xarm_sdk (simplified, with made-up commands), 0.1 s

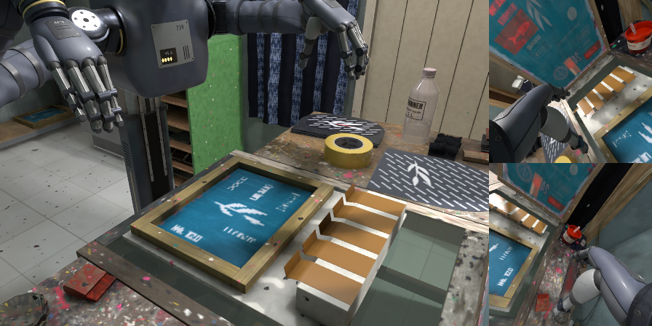R 463 -398 338, 0 0 -100, 100 0 0, 96, tips 15 -12 123, 21 106 124, 4 106 125, -13 107 122, -28 104 102. L 607 14 348, 0 0 -100, -100 0 0, 96, tips 15 12 123, 21 -106 124, 4 -106 125, -13 -107 122, -28 -104 102. Base. Camera 1005 -621 538, -62 62 -48, 71 70 -1
right.set_servo_cartesian([463.2, -398.0, 337.6, -179.9, 0.0, 90.1])
right.set_gripper_position(850)
right.move_thumb(14.9, -12.0, 123.1)
right.move_index(21.1, 105.6, 124.2)
right.move_middle(3.9, 106.3, 125.3)
right.move_ring(-12.6, 106.7, 121.6)
right.move_little(-28.2, 104.3, 102.2)
left.set_servo_cartesian([606.7, 13.9, 347.6, 179.9, 0.0, -89.9])
left.set_gripper_position(850)
left.move_thumb(15.1, 12.0, 123.1)
left.move_index(21.1, -105.6, 124.2)
left.move_middle(4.0, -106.2, 125.3)
left.move_ring(-12.6, -106.9, 121.5)
left.move_little(-28.1, -104.3, 102.2)
base.move(0.0, 0.0, 0.0)

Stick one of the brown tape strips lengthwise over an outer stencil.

right.set_servo_cartesian([463.0, -397.8, 337.8, -179.9, 0.0, 90.1])
left.set_servo_cartesian([606.9, 13.8, 347.6, 179.9, 0.0, -89.9])
base.move(-0.6, 0.0, 0.3)
